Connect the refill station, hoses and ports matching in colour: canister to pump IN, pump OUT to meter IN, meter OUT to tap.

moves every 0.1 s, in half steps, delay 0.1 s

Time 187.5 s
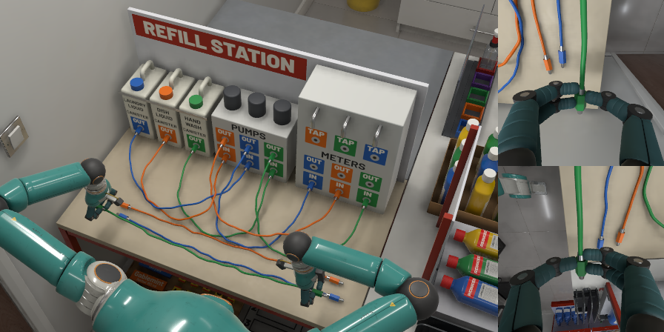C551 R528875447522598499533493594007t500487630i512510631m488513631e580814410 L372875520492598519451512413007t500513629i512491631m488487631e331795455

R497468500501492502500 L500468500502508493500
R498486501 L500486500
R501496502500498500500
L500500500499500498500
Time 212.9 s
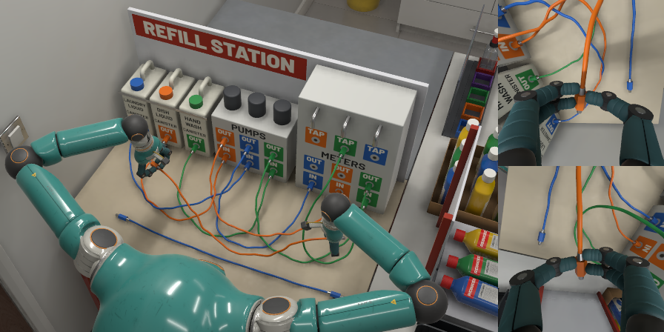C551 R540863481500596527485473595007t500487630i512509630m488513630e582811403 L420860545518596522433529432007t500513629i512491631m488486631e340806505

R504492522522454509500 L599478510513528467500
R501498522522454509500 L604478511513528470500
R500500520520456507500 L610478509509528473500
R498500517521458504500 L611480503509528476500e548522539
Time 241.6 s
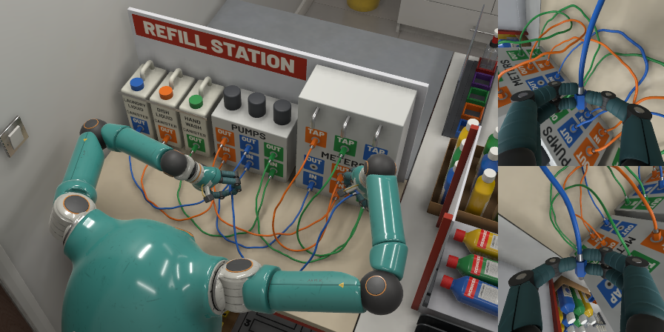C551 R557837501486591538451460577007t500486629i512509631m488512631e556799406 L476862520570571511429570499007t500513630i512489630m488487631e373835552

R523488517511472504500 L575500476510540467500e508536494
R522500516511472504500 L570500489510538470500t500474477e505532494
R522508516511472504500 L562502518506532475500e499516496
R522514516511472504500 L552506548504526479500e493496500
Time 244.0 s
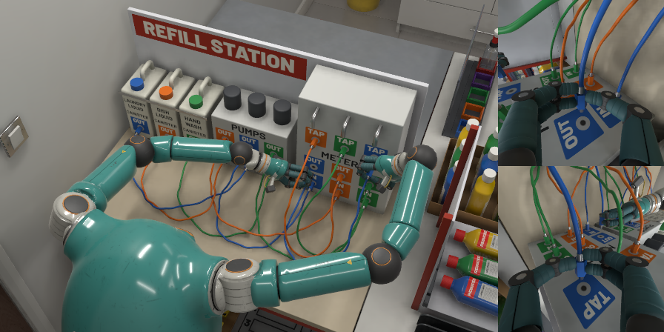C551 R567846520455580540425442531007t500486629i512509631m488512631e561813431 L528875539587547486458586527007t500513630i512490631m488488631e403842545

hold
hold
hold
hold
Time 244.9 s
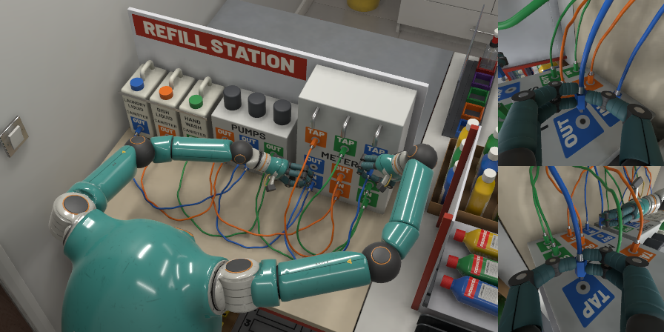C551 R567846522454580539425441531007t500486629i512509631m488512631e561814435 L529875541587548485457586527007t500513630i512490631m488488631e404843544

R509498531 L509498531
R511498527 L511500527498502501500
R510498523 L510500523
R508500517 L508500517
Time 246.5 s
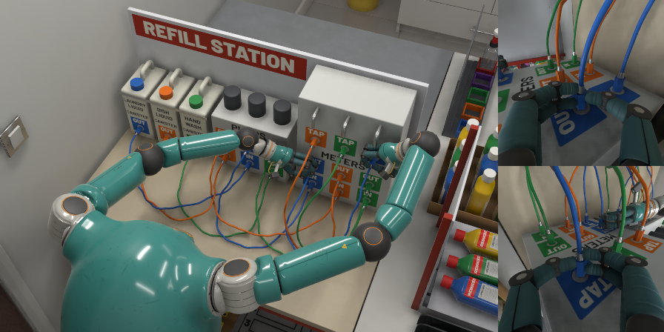C551 R570845530453580538425442531007t500486630i512509631m488512631e558815448 L532874550585549481457586527007t500513630i512490631m488488631e411845540

R509502521 L509502528
R508502524 L510502533
R509502526 L511502537
R511502527 L510502540
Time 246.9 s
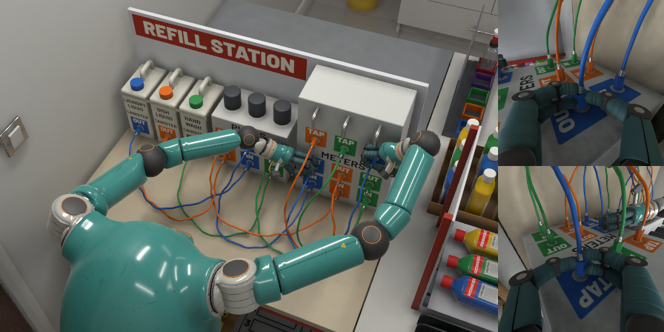C551 R570845530453580538425442531007t500486630i512509631m488512631e558815449 L532874550585549480457586527007t500513630i512490630m488488631e413845539

L509502541
R511504527
hold
R507504522
hold
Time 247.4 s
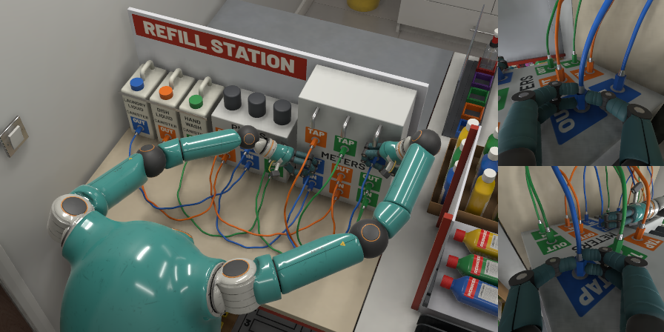C551 R571845531454580538425442531007t500486630i512508631m488512631e557815450 L532874550585549480457586527007t500513630i512490630m488488631e413846539

hold
R505504514 L500500530
R502504506 L493500520
R500504503 L492500519
R500502503
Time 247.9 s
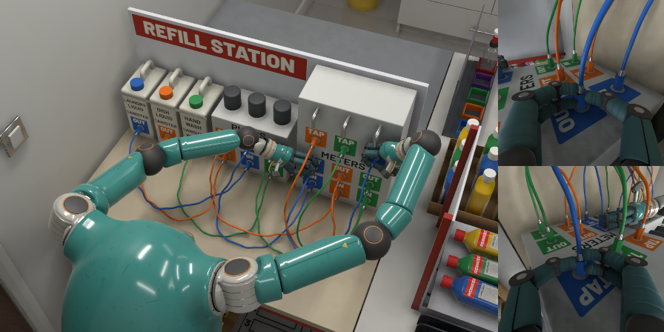C551 R571845531453580539425441531007t500486630i512508631m488512631e558815448 L532874550586548481457586527007t500513630i512490631m488488631e411846540

hold
hold
R498502501 L492500516
L490502513t500473477m500526483
Rt500520484i500484488m500483488 Lt500480484i500515489m500518488
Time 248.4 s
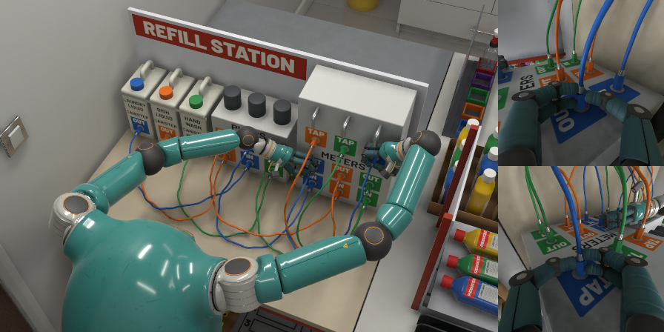C551 R571845531454580539425441531007t500486630i512508631m488512631e558815447 L532874550585548481457586527007t500513630i512490631m488488632e410846540

R498502501t500505495i500501496m500498496 L491500514t500496494i500500496m500503495
Rt500492499i500513499m500509499 Lt500509499i500489499m500491498
Rt500489500i500514499m500511499 L493500513t500512501i500488500m500490499
Rt500488501i500514500m500511500 Lt500513501i500488501m500490499
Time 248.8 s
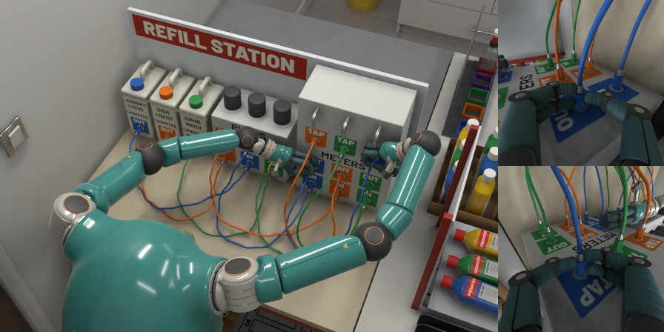C551 R571846531454580539425441531014t500483628i512515630m488516630e558815447 L531875551585549481457586527015t500516629i512484629m488483630e409846541

Rt500494501i500506501m500506501 Lt500506500i500491501m500495500
Rt500499501m500502501 Lt500501499i500496500m500499500
Rt500501500i500499500m500499500 Li500501500
R502500499i500499500m500499500 L502500499
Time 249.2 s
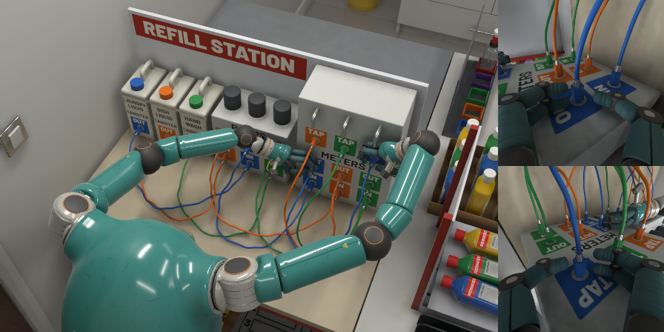C551 R570846531454580539425441531031t500475630i512524631m488524631e558815447 L531874552586548482457586527031t500524629i512475630m488477630e409846541

Rt500501500 L503500498
hold
hold
hold
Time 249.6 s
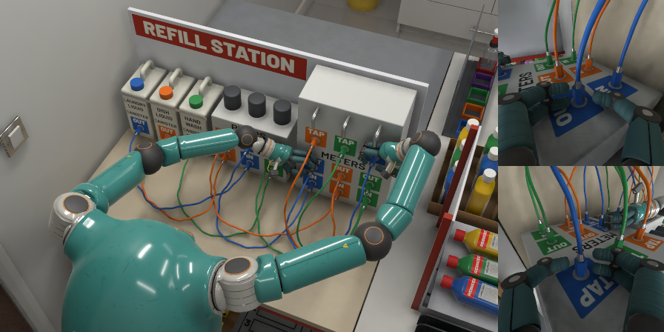C551 R571846531454580539425441531029t500476630i512523631m488523631e558815447 L531874552586548482457586527029t500524629i512477630m488477630e410846541

R503498498 L494498499
R507496490 L488494497
R511496479 L475488494502496499500
R513502467500502497500 L463482488502494499500
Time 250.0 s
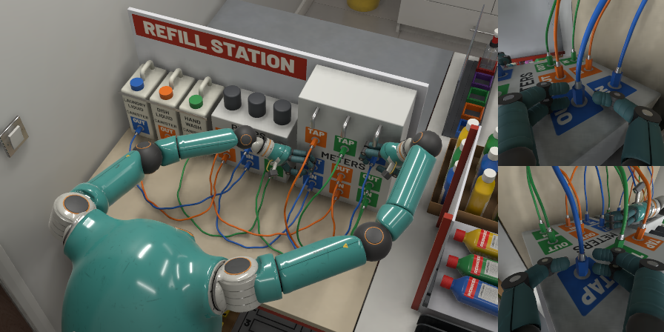C551 R572845530454580539425441531029t500476630i512523631m488523631e559815446 L529874551586548483457586527029t500524629i512477630m488477630e406845543

R514506452501504494500 L449476479502490499500
R508504438501506492500 L439472469502490499500e425458537
R491482429496504491500 L433466455502498503500e430450531
R473460425491500492500 L434462447501506512500
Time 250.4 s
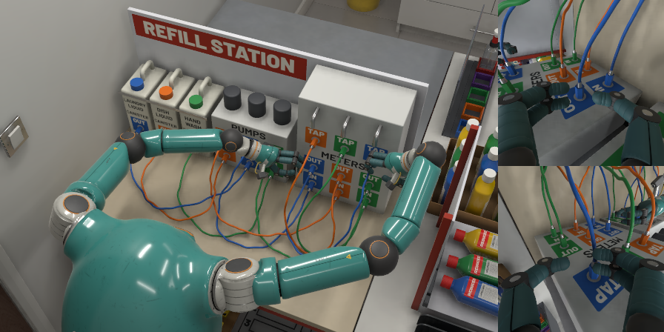C551 R574846518459582540423445534029t500476630i512523631m488523631e561813430 L518869546587548489456586526029t500524629i512477630m488477630e391837550

R469448420493498490500 L440452438504506522500
R472452413494496489500 L446452426509504531500
R471450409493498485500 L457444414512502536500
R466450413494498482500 L462444411516502541500
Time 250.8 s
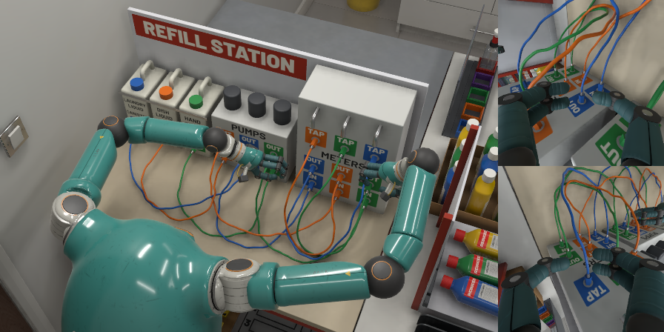C551 R568837503465586536419453535029t500476630i512523631m488523631e560805416 L506860534579560489445578530029t500524629i512477630m488477630e386826552

R468454426494500482500 L467448417515500539500e549400482
R474462439493500485500 L472456431513498533500e549412478
R480474457494500489500 L481470452510498523500
R488484474497500492500 L488482471507500515500
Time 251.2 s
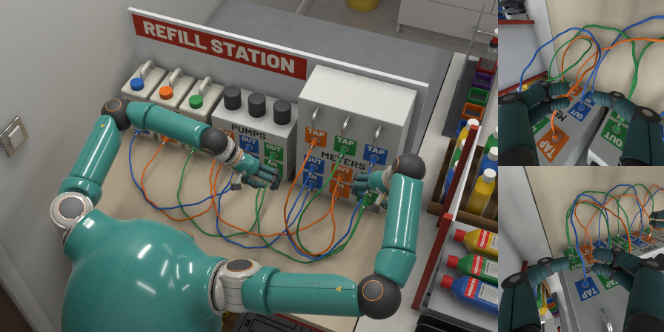C551 R561827485478592531413467537029t500476630i512523631m488523631e552794398 L497849515558581498425554538029t500524629i512477630m488477630e397804548

R494490489 L496490485
L499496496500500503500
hold
hold
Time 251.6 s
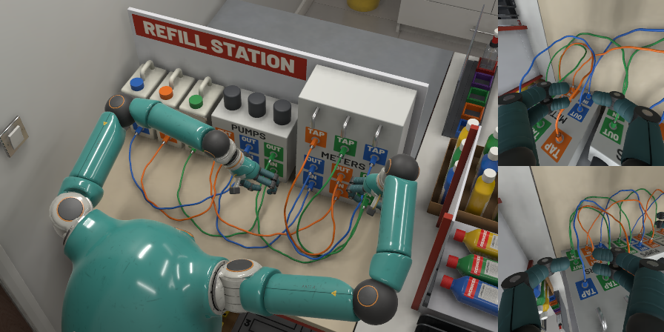C551 R560825483480593530413469538029t500476630i512523631m488523631e551793397 L496848512554584499423550539029t500524629i512477630m488477630e398802547

hold
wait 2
R498500501 L500500503
hold
hold
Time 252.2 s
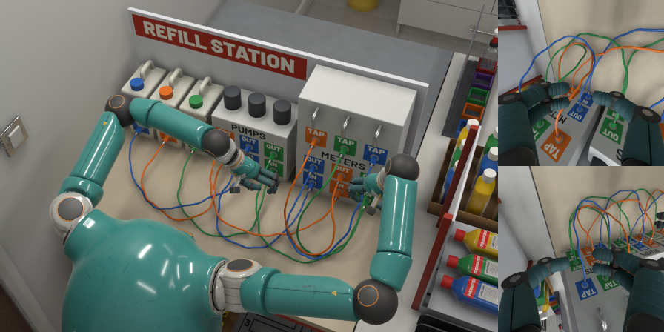C551 R560825483480593530413469538029t500476630i512523631m488523631e552793397 L496848513554584499423550539029t500524629i512477630m488477630e398802547

hold
hold
hold
hold
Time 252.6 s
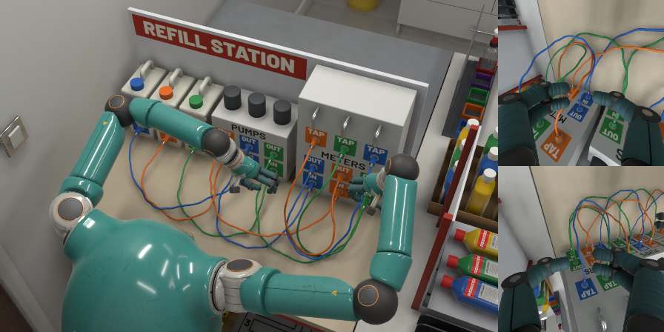C551 R560825483480593530413469538029t500476630i512523631m488523631e552793397 L496848513554584499423550539029t500524629i512477630m488477630e398802547

hold
hold
hold
hold
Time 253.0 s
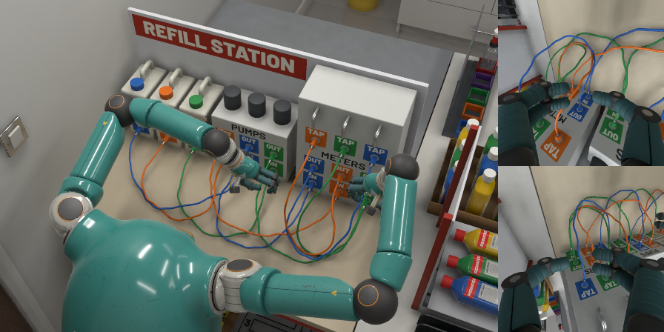C551 R560825483480593530413469538029t500476630i512523631m488523631e552793397 L496848513554584499423550539029t500524629i512477630m488477630e398802547

done
